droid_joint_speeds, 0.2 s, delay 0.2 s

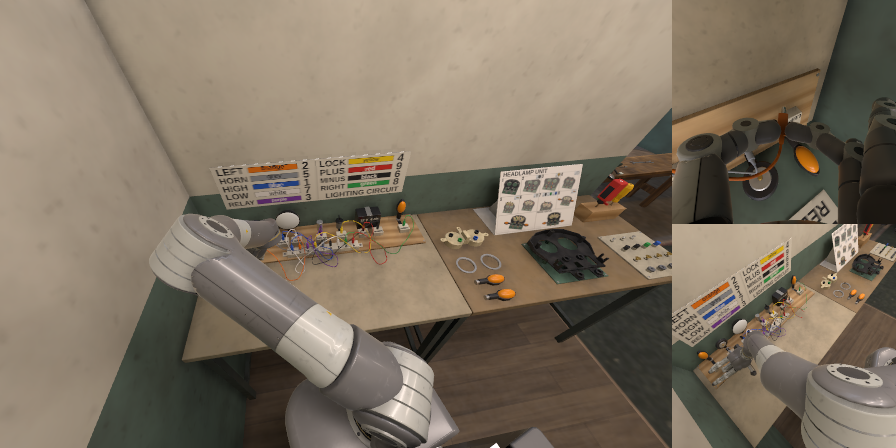R joints -44 59 -43 102 -51 -51 53, 732 216 95, 50 40 -77, 25 79 56, 4, tips 0 -16 159, 30 107 171, 0 11 161, -30 95 176. Torso joints 867. Base. Camera 14 123 889, 64 -29 -71, -41 -91 0

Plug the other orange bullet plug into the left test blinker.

[-0.26, 0.49, -0.40, -0.64, -0.36, 0.60, -0.24, 1.00, 0.000, 0.000, 0.000, 0.000, 0.000, 0.000, 0.000, 0.000, 0.000, 0.000, 0.000, 0.000, -0.006, 0.000, 0.000, 0.00]
